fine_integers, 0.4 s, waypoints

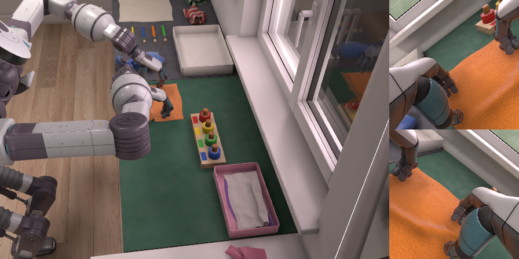R 638 245 24, -2 0 -100, 98 22 -2, 51, tips 22 22 153, 30 94 154, 6 94 154. L 623 442 26, -1 0 -100, -100 -1 1, 40, tips 21 -28 153, 30 -88 154, 6 -88 154. Base. Camera 675 -1175 1287, 7 72 -69, 100 -6 4
63831,24487,2425,-19569,-24418,151,5101,2157,2237,15314,2999,9373,15434,603,9385,15429,62328,44244,2574,22284,-22000,-59,4027,2127,-2764,15283,2992,-8830,15437,606,-8832,15416,0,0,0

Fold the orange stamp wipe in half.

64085,24538,2433,-19575,-24425,126,4929,2156,2307,15313,3000,9302,15441,602,9326,15430,62200,44312,2579,22284,-22001,-60,5708,2124,-1826,15282,2993,-9780,15438,604,-9810,15419,-1,-2,1
